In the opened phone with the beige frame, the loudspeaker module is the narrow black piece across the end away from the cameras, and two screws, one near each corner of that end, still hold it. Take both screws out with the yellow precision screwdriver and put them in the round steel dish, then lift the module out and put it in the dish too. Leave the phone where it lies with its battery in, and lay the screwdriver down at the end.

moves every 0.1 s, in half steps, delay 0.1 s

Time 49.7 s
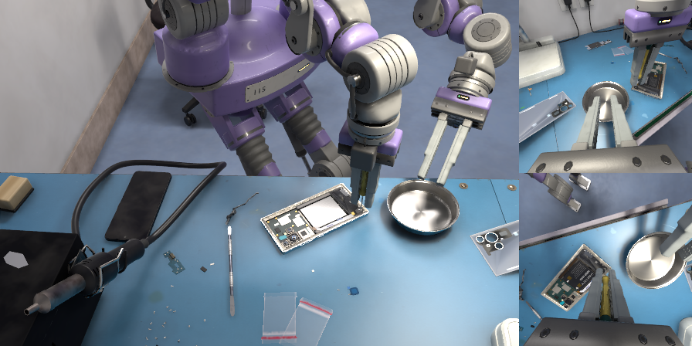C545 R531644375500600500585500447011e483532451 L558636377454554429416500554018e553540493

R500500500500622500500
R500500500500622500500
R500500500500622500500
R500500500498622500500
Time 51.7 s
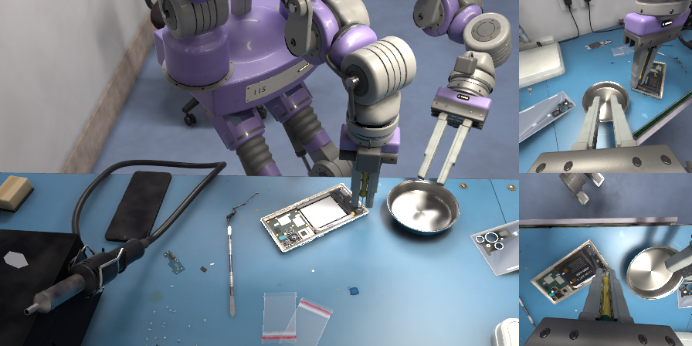C545 R531645375500600500600500490011e483532450 L558636377454554429416500554018e553540493

R500504500500374500500
R500504500500376500500
R498504500500376500500
R500504500500374500500
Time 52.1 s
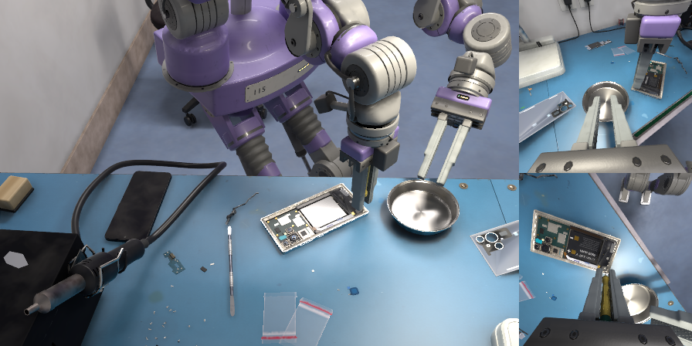C545 R531645375500600500570500572011e483532450 L558636377454554429416500554018e553540493

R500504498500376500500
R500504498500376500500
R500504498500376500500
R500504500500374500500
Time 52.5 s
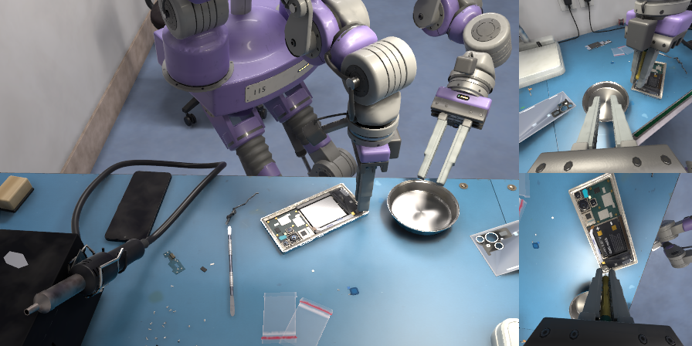C545 R531645375500600500487500599011e483532450 L558636377454554429416500554018e553540493

R500504500500374500500
R500504500500376500500
R500504500500376500500
R500504500500376500500
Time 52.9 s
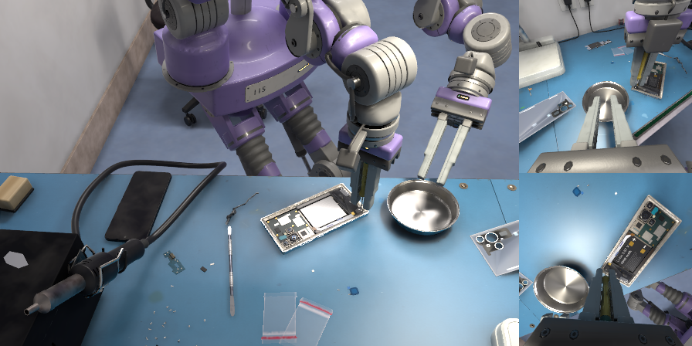C545 R531645375500600500414500551011e483532450 L558636377454554429416500554018e553540493

R500504500500376500500
R500504500500382500500
R500502500500424500500
R500498500500470500500
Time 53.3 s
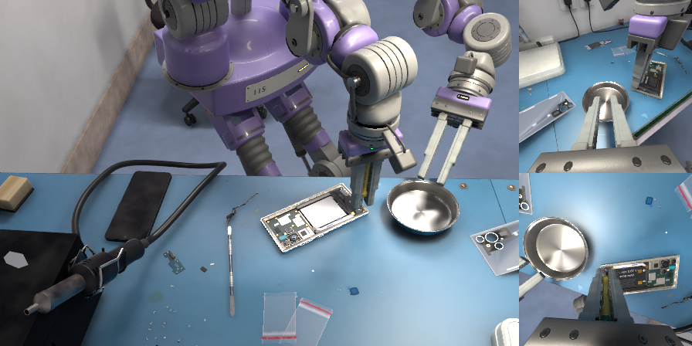C545 R531645375500600500404500470011e483532450 L558636377454554429416500554018e553540493

R500494500
R500490500
R500486500
R500484500
